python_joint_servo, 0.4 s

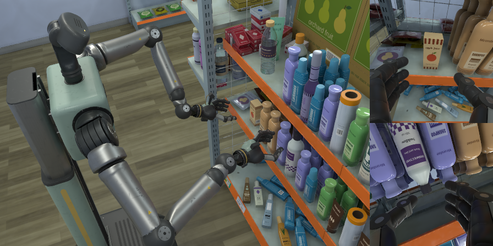R joints 17 51 -36 109 8 -25 -24, 695 -253 216, 96 22 -17, -17 95 25, 46, tips 0 -33 145, 23 31 147, 0 31 147, -23 31 147. L joints 93 21 -144 104 12 -71 -142, 668 109 113, 94 -4 -35, -4 -100 1, 77, tips 0 48 145, 23 -46 147, 0 -47 147, -23 -47 147. Torso joints 660. Camera 133 -1132 1240, 18 73 -66, 94 -33 -10
right.servo_j([0.298, 0.890, -0.622, 1.903, 0.132, -0.434, -0.423])
right.gripper.move(0.046)
right.move_thumb(0.000, -0.033, 0.145)
right.move_index(0.023, 0.031, 0.147)
right.move_middle(0.000, 0.031, 0.147)
right.move_ring(-0.023, 0.031, 0.147)
left.servo_j([1.627, 0.365, -2.519, 1.808, 0.202, -1.237, -2.470])
left.gripper.move(0.077)
left.move_thumb(0.000, 0.048, 0.145)
left.move_index(0.023, -0.046, 0.147)
left.move_middle(0.000, -0.047, 0.147)
left.move_ring(-0.023, -0.047, 0.147)
torso.move(0.660)

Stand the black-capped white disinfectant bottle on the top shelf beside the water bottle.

right.servo_j([0.312, 0.883, -0.623, 1.886, 0.123, -0.428, -0.427])
left.gripper.move(0.078)
left.move_thumb(0.000, 0.049, 0.145)
left.move_middle(0.000, -0.046, 0.147)
left.move_ring(-0.023, -0.046, 0.147)
